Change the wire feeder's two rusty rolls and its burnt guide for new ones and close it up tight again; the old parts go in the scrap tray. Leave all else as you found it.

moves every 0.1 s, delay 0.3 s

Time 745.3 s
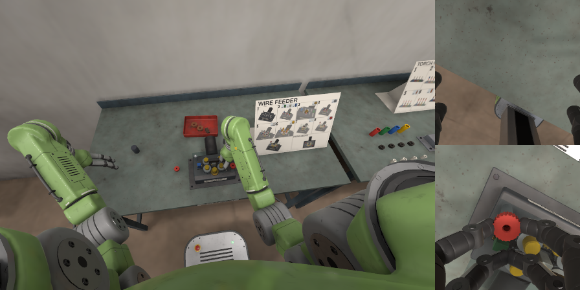C558 R510676336501600499416500445019t519482645i518517646m482504645r482495645e537638268 L377656312500600500579500561126t518574647i518426647m482426647r482574647e427614257 E492558

R506500498500536500500
R506500498500537500500e502499497
R506500497500537499500
R506500496500536499500e502499496
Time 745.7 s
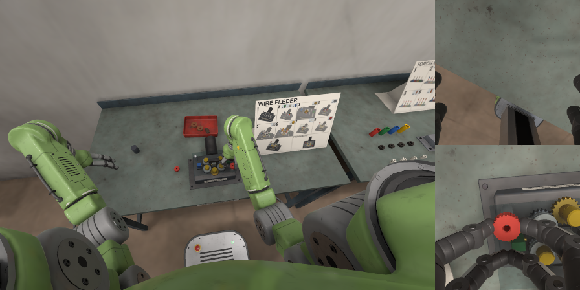C558 R513677336500600499400500497019t519482645i518517646m482504645r482495645e538638268 L377656312500600500579500561126t518574647i518426647m482426647r482574647e427614257 E492558

R506500496500536500500
R505500495500537500500e502500495
R504500494500537500500
R504500493500536500500e502500494
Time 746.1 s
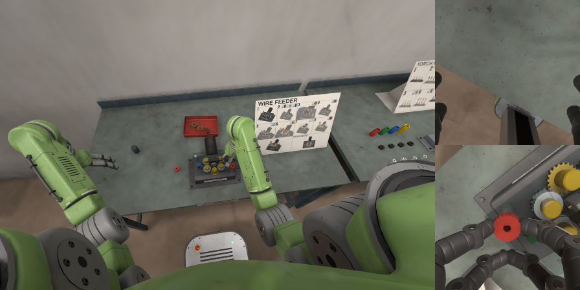C558 R515677336500600499413501550019t518482645i518517646m482504645r482495645e538637267 L377656312500600500579500561126t518574647i518426647m482426647r482574647e427614257 E492558

R503500493500536500500
R503500493500535500500e502499494
R502499494500529500500
R502500495500521500500
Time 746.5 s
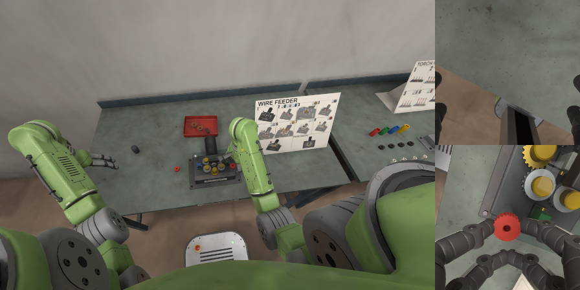C558 R516677334499600499453501588019t518482645i518517646m482504645r482495645e539638264 L377656312500600500579500561126t518574647i518426647m482426647r482574647e427614257 E492558

R501500497500511500500
hold
hold
hold
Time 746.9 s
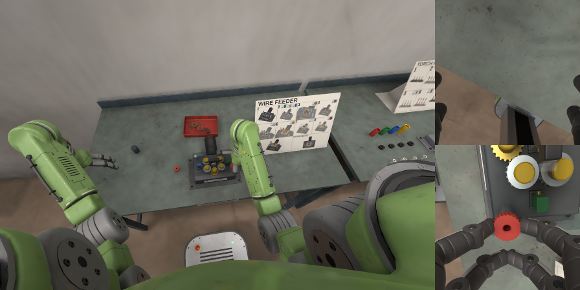C558 R517677332499600499494500600019t519483645i518517646m482504645r482495645e540638262 L377656312500600500579500561126t518574647i518426647m482426647r482574647e427614257 E492558

hold
R501497498t500518493i500472487m500474485r500525485 L501497499
R501496498t500501500i500499500m500499500r500501500
R501496499t500499500i500501500m500501500r500499500
R501496499500499500500t500499499m500501499e500494501
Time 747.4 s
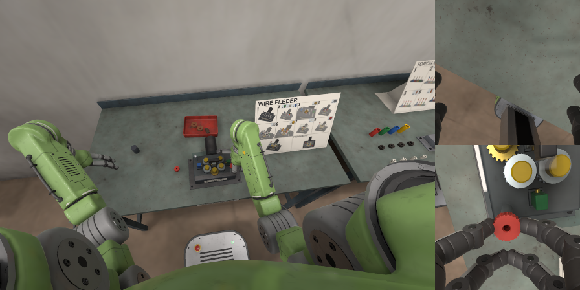C558 R517677332499600499497501600019t519482645i518517646m482504645r482495645e540638262 L377656312500600500579500561126t518574647i518426647m482426647r482574647e427614257 E492558

R501497501500492500500t500498499i500500499m500501499r500499499
R500499502500484500500i500501499m500501499r500498499
R500500503500475500500t500491500i500507499m500512500r500487500
R499500504500467500500t500492501i500509500m500517501r500483501
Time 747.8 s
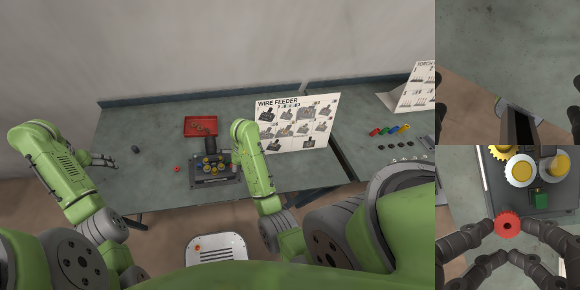C558 R517676332499600499495501600025t519480645i518521647m482507646r482493646e540637262 L377655312500600500579500561126t518574647i518426647m482426647r482574647e427614257 E492558

R499500505501464500500t500495501i500506500m500516501r500485501
R498500504501463501500t500500501i500501501
R498500503500463500500t500502500i500498500
R497499502500464500500t500502500i500498500
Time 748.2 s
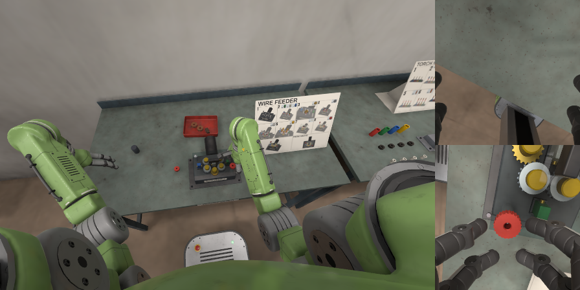C558 R517676334500600499456501590039t519472646i518527646m482519646r482480646e539635264 L377656312500600500579500561126t518574647i518426647m482426647r482574647e427614257 E492558

R496499502500464500500
R495499502500464500500
R495499501500464500500
R495499499500464500500
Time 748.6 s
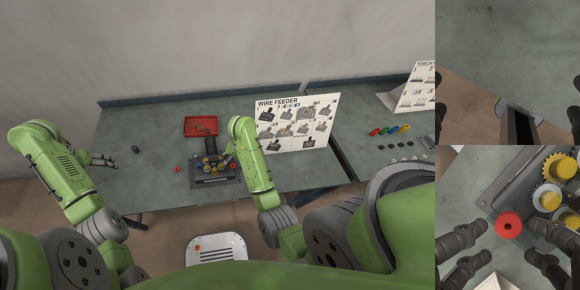C558 R515676336500600499415501553037t519474646i518527646m482525646r482475646e539633265 L377655312500600500579500561126t518574647i518426647m482426647r482574647e427614257 E492558

R496499499500463501500
R496499499500463501500
R496500498501464500500
R495500497501464500500e500492498
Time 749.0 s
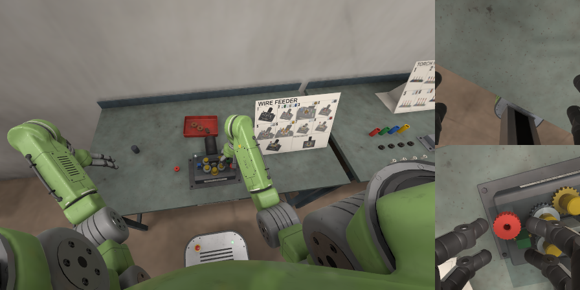C558 R513676336501600499400501501036t519474646i518526646m482526646r482475646e538631266 L377656312500600500579500561126t518574647i518426647m482426647r482574647e427614257 E492558

R495500496500464500500
R496500495500464500500
R497500495500464500500
R497499495500464500500
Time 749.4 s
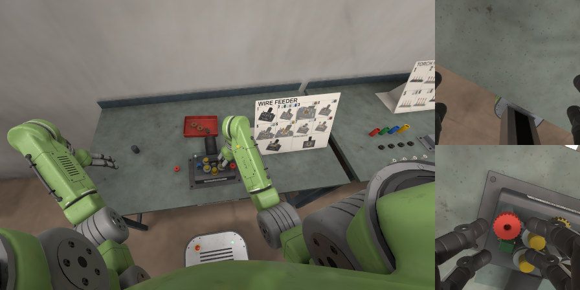C558 R511676336501600500415501448036t519474646i518526646m482526646r482475646e538628266 L377655312500600500579500561126t518574647i518426647m482426647r482574647e427614257 E492558

R497499495500464500500
R498499494500464500500
R499499494500464500500
R500500494500463501500
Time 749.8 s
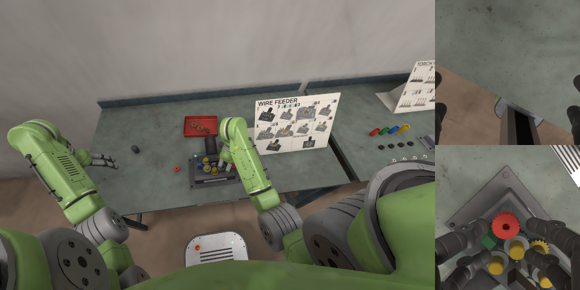C558 R509676334501600500454501411036t519474646i518526646m482526646r482475646e538626264 L377655312500600500579500561126t518574647i518426647m482426647r482574647e427614257 E492558

R501500494500463501500
R502500494500464500500
R502500493500464500500
R503499494500464500500
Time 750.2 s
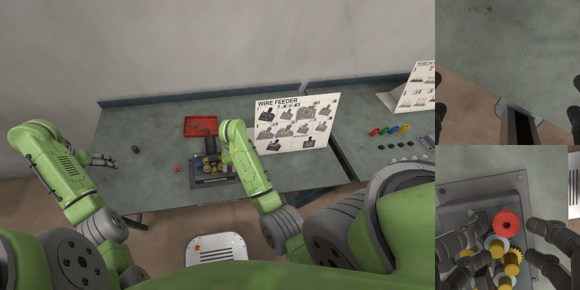C558 R508676332501600501508500400036t519474646i518526646m482526646r482475646e539624262 L377655312500600500579500561126t518574647i518426647m482426647r482574647e427614257 E492558

R504499495500464500500
R505499495500463500500
R505499495500463500500
R505499497500464500500
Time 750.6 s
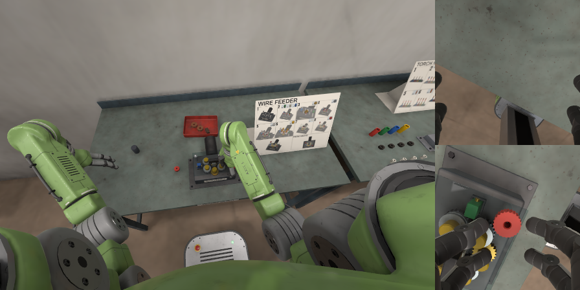C558 R509676330501600501558500419036t519474646i518526646m482526646r482475646e540622260 L377655312500600500579500561126t518574647i518426647m482426647r482574647e427614257 E492558

R506500497500464500500
R507500497500464500500
R507500499500463501500e502501497
R507500499500463500500
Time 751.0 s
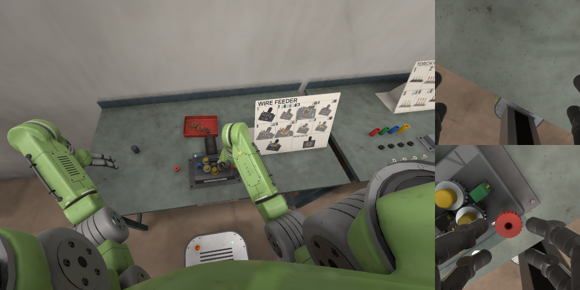C558 R510676329500600501592500461036t519474646i518526646m482526646r482475646e541619258 L377655312500600500579500561126t518574647i518426647m482426647r482574647e427614257 E492558

R506499500500464500500e501502499
R506499501500465500500e500504500
R505500501500471500500
R504500500500479500500 L501499499
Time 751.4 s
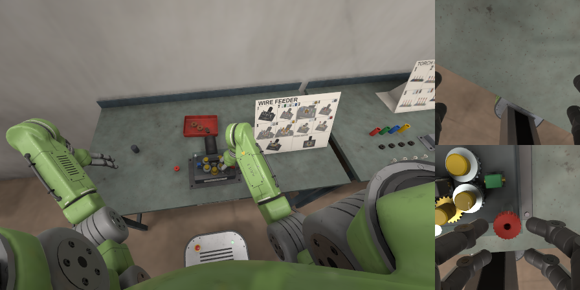C558 R513675328500600501599500516036t519474646i518526646m482526646r482475646e541618257 L377655313500600500579500561126t518574647i518426647m482426647r482574647e427613258 E492558

R502500499500489500500
hold
hold
hold
